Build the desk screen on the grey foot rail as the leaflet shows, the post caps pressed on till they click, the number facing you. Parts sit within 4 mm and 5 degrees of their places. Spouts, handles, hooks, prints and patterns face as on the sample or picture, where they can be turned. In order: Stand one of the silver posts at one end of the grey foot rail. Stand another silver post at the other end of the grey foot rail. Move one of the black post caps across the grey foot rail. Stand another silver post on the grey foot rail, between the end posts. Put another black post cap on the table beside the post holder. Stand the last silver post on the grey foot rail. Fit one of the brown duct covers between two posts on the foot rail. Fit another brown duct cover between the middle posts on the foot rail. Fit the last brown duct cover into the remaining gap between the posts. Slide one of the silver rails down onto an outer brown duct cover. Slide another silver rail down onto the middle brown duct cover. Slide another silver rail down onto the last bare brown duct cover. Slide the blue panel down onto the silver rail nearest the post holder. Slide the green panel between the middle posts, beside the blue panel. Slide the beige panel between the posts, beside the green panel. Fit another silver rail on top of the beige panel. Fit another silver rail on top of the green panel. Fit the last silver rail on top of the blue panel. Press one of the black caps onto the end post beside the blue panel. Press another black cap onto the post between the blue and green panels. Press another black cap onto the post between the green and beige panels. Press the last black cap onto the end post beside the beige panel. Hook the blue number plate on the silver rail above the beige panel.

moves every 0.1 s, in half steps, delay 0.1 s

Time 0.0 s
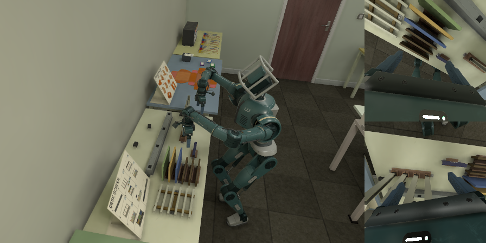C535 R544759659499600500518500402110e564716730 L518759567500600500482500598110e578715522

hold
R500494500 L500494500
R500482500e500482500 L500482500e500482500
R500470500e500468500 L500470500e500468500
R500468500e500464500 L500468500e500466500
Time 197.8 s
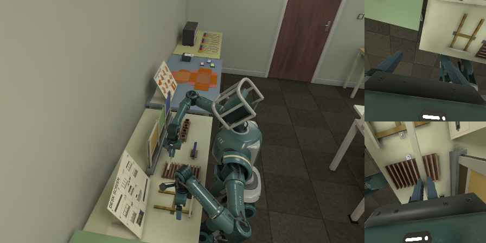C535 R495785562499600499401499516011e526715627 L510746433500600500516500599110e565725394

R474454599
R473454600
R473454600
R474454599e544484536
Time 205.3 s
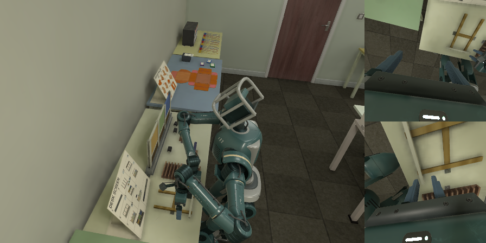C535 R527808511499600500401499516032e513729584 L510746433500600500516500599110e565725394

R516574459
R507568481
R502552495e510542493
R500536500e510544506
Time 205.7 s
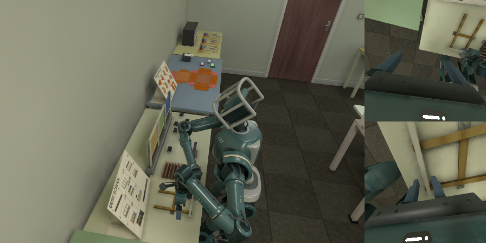C535 R530823504499600500401499516032e515739572 L510746433500600500516500599110e565725394

R499518503e506528508
hold
R500500500
hold
R500500500500500500468
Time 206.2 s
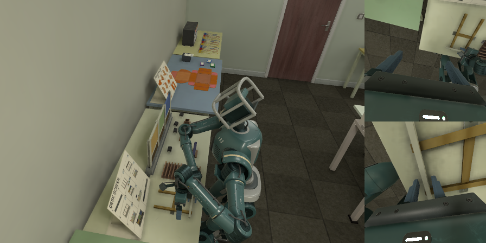C535 R530827504499600500401499516032e517745572 L510746433500600500516500599110e565725394

hold
hold
hold
hold
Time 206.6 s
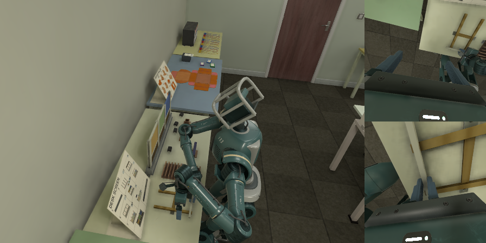C535 R530827504499600500401499516012e517745572 L510746433500600500516500599110e565725394

hold
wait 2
R499478503
R495454509
R487434528
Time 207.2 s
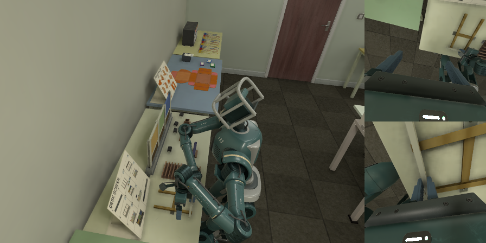C535 R530825504499600500401499516011e516744573 L510746433500600500516500599110e565725394

R481426549
R474426566
R469432575
R467440583
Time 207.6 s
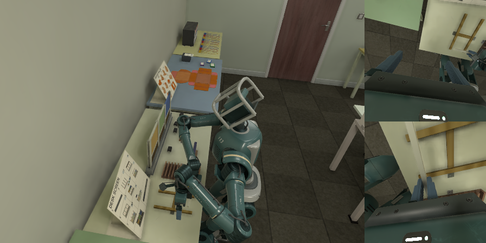C535 R526810513499600499401499516011e513734584 L510746433500600500516500599110e565725394

R466448587
R464452591
R463456589
R464458591
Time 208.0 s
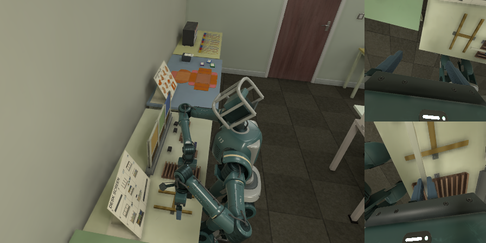C535 R518798532499600499401499516011e515725605 L510746433500600500516500599110e565725394

R463458593
R463458593
R462458592
R464458591
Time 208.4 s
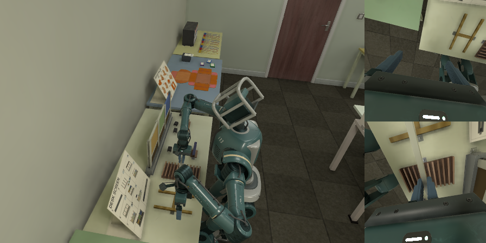C535 R510788552499600499401499516011e524719625 L510746433500600500516500599110e565725394

R462458592
R462458592
R463460593e551482546
R464458591e548484539
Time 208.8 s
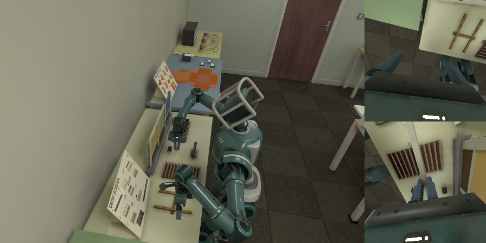C535 R502779573499600499401499516011e536715640 L510746433500600500516500599110e565725394

R464458591e545488534
R462458592e540490527
R463458593e535492523
R463458593e528492517
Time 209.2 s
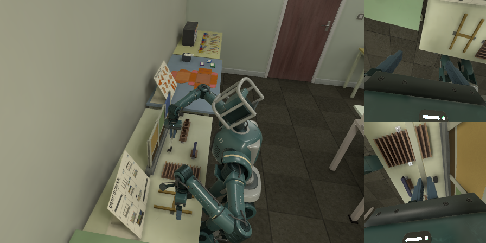C535 R495770593499600499401499516011e546712648 L510746433500600500516500599110e565725394

R462458592
R462458592
R463460593
R463460593
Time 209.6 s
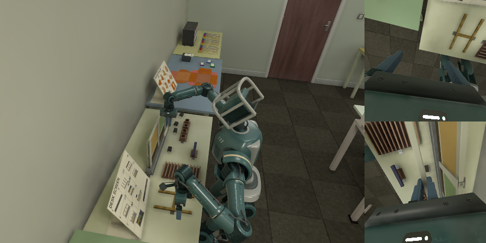C535 R487761613499600499401500516011e552711651 L510746433500600500516500599110e565724394

R462462592
R462466592
R464470591
R467480580
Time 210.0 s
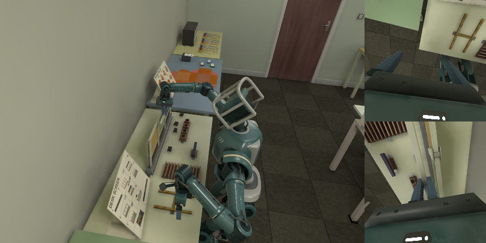C535 R479752634500600499401500516011e551710650 L510746433500600500516500599110e565724394

R474490566
R481506544
R490516525
R494512510
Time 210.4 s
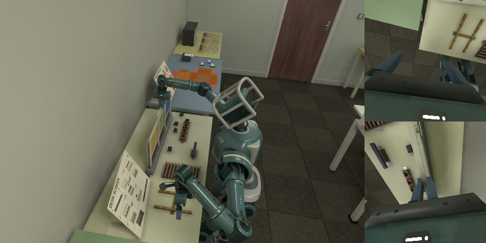C535 R473750648499600499401500516011e547709647 L510746433500600500516500599110e565724394

hold
hold
R502500499
hold
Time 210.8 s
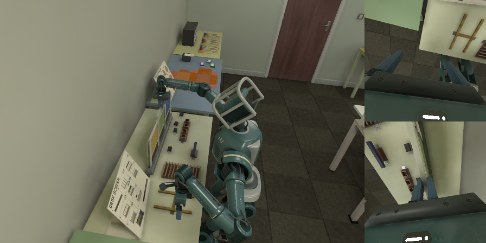C535 R472752649499600500401499516011e547710647 L510746433500600500516500599110e565724394

hold
B500497500
B500493500
B500488500
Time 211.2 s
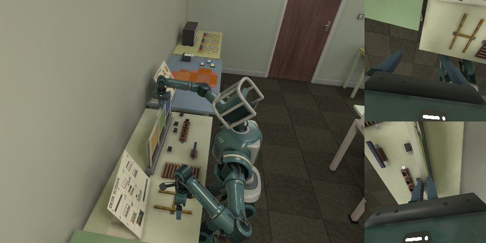C535 R473752650499600500401499516011e547710648 L510746434500600500516500599110e565724395

B500483500
B500478500
B500475500
B500471500
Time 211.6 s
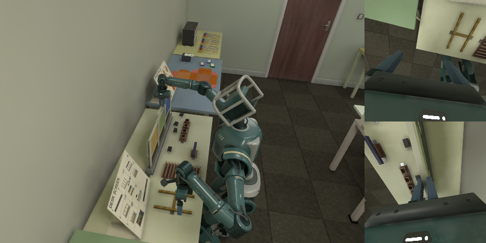C535 R474752656499600500401499516011e548710655 L511746441500600500516500599110e567724401

B500468500
B500466500
B500465499
B501464499
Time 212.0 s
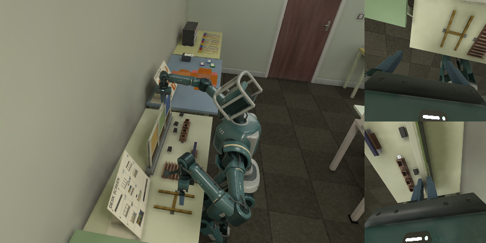C535 R476752670499600500401499516011e550710668 L514746454500600500516500599110e569724415

B501463500
B500463500
B500465500
B500467500
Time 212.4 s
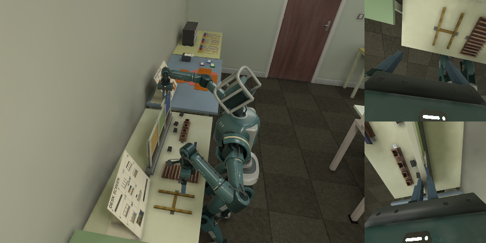C535 R478752686499600500401499516011e553710684 L516746470500600500516500599110e571724431

B500469500
B500472500
B500476500
B500481500
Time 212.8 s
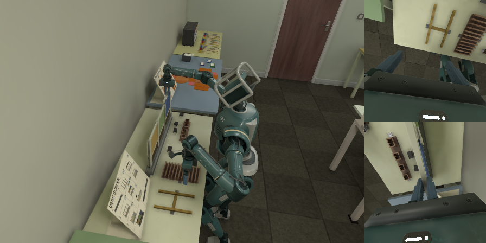C535 R481752700499600500401499516011e555710698 L518746484500600500516500599110e573724444

B500485500
B500489500
hold
hold
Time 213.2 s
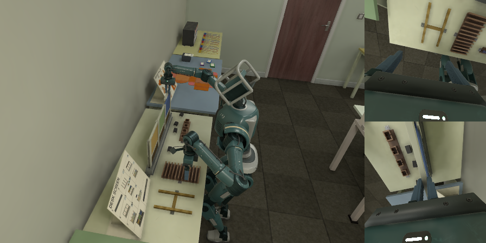C535 R482752707499600500401499516011e556710704 L519746491500600500516500599110e574724451

hold
hold
hold
R498508496
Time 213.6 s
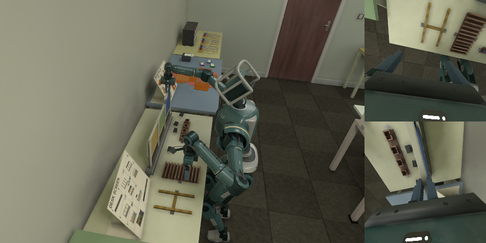C535 R482752707499600500401499516011e556710704 L519746491500600500516500599110e574724451

R497516493
R497520495
R499518498
hold
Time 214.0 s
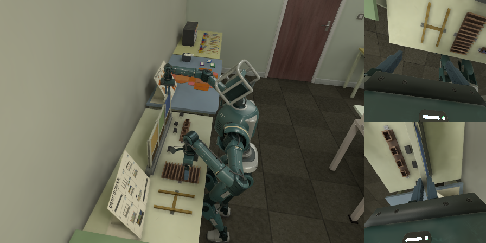C535 R481755706499600500401499516011e556711705 L519746491500600500516500599110e574724451

hold
hold
R500502500
R502506499
R502510499
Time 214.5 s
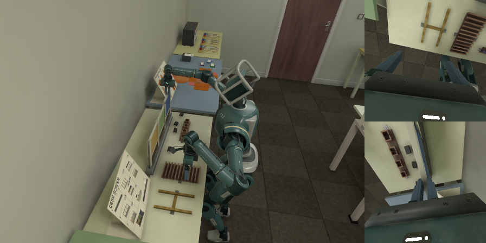C535 R481756706499600500401499516011e556711705 L519746491500600500516500599110e574724451

R500510500
R500510500
R500512500
R500512500
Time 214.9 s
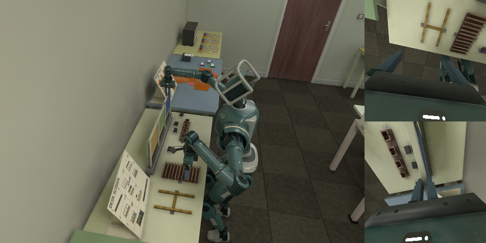C535 R481758706499600500401499516011e556712705 L519746491500600500516500599110e574724451

R500512500
R500512500
R500510500
R500510500
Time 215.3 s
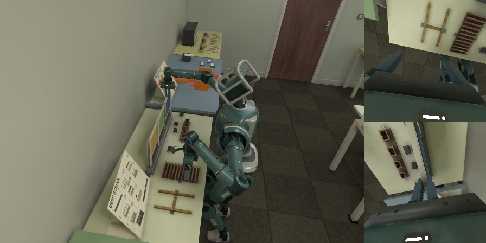C535 R481761706499600500401499516011e556713706 L519746491500600500516500599110e574724451

R499510498
R499508498
R500504500
hold
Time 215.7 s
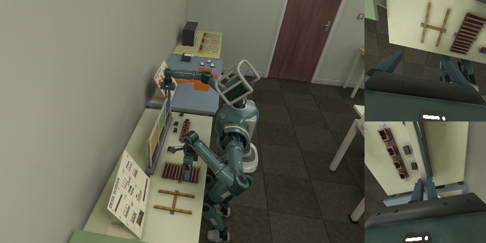C535 R481763705499600500401499516011e556714706 L519746491500600500516500599110e574724451

hold
hold
R500500500500500500514
hold
hold
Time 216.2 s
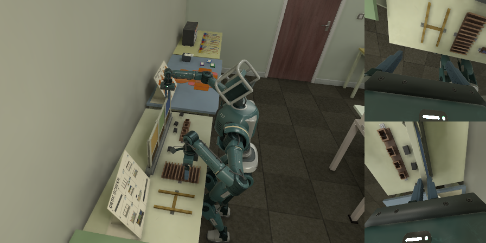C535 R481763705499600500401499516016e556714706 L519746491500600500516500599110e574724451

hold
hold
hold
R500478500
R501456502500500500520
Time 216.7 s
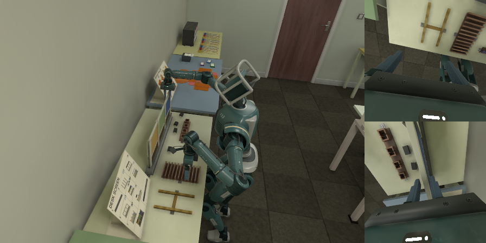C535 R481763706499600500401499516025e556714706 L519746491500600500516500599110e574724451

R511442513500502500500
R522446527500504500500
R542468551500508500500
R557494568500510500500
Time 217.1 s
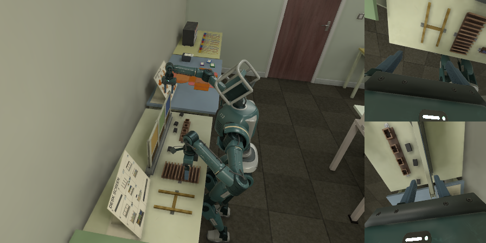C535 R485751710499600500402499518045e558711706 L519746491500600500516500599110e574724451

R566516577500512500500
R566532577500512500500
R562548574500512500500
R559560571500510500500
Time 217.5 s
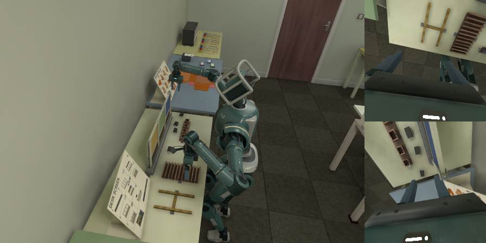C535 R499756726499600500404499527045e571713713 L519746491500600500516500599110e574724451

R552572562501510497500
R546580553501508497500
R536592543500506500500
R526600532500504500500e520522504
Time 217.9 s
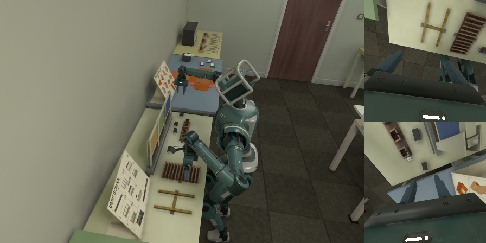C535 R510772739500600500406500533045e581719717 L519746491500600500516500599110e574724451

R517604521500504500500e505518502
R510606511
R504606505
R501604502
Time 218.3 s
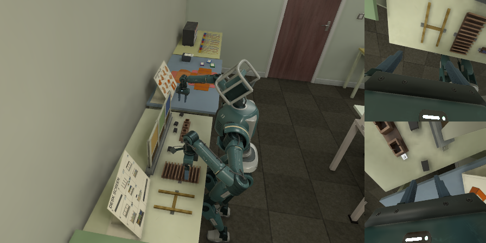C535 R513795743500600500406500535045e582724718 L519746491500600500516500599110e574724451

R500592500
R499576498
R500554500
R500536500
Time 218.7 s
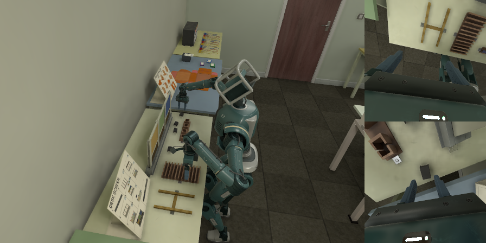C535 R513814743500600500406500535045e578731716 L519746491500600500516500599110e574724451

R498518501
hold
hold
hold
hold
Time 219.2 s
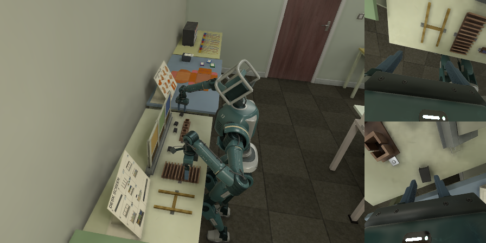C535 R513818743500600500406500535045e576733715 L519746491500600500516500599110e574724451

R500516500
R500532500
R500544500
R500546500
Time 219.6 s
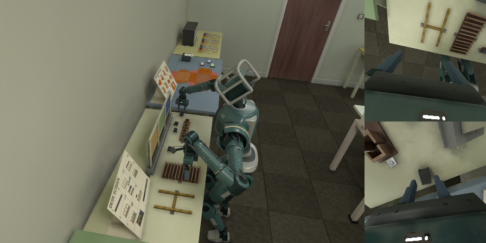C535 R513822743500600500406500535045e575734715 L519746491500600500516500599110e574724451

R500538500
R500526500
R500512500
R500504500
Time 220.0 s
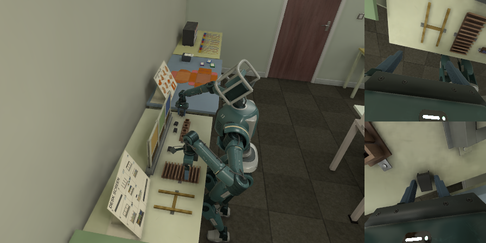C535 R513829743500600500406500535045e572739713 L519746491500600500516500599110e574724451

hold
hold
R500500500500500500460
R500500500500500500460
R500500500500500500460
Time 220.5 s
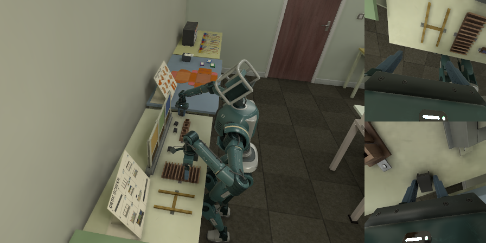C535 R513830743500600500406500535035e572739713 L519746491500600500516500599110e574724451

hold
hold
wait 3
R500478500
R500452500
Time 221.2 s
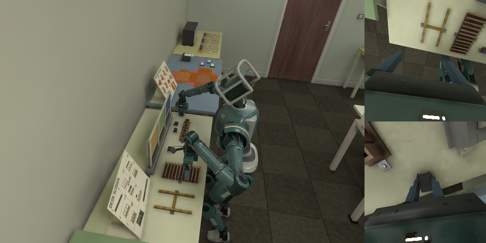C535 R513830743500600500406500535028e572739713 L519746491500600500516500599110e574724451

R500426500
R500408500e528454516
R500396500500500500500
R502394499
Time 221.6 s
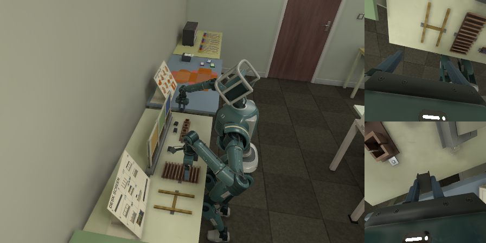C535 R513815743499600500406499535028e577731716 L519746491500600500516500599110e574724451

R499392498
R497394499
R492394497500498500500
R488394493
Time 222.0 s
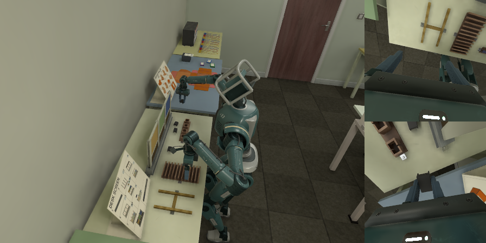C535 R513791743499600500406499535028e583724718 L519746491500600500516500599110e574724451

R477396489499496498500
R465402483499492498500
R453412476502490499500e450464484
R441422469502488499500
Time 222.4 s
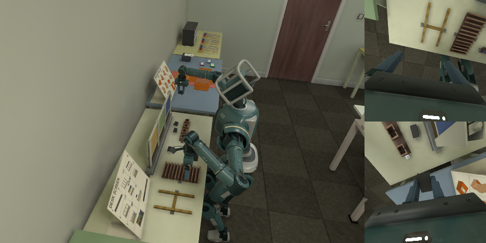C535 R508769741499600500405500532028e579719717 L519746491500600500516500599110e574724451

R429436463500486500500
R424454461498484501500
R431476467500486500500
R445494473500488500500
